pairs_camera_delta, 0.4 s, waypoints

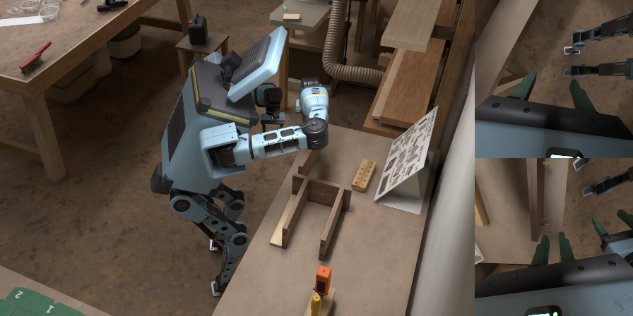R 317 -152 2114, 5 73 68, -98 -7 16, 20. L 168 -97 2238, 1 93 36, -99 -3 11, 66. Base. Camera 2312, -5 -73 -68

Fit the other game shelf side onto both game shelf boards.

R: position x=+0 y=+0 z=+0 rotation rx=-0.1 ry=+0.0 rz=+0.0 | L: position x=+0 y=+0 z=+0 | base forward=+8 left=+42 turn_left=-12.1
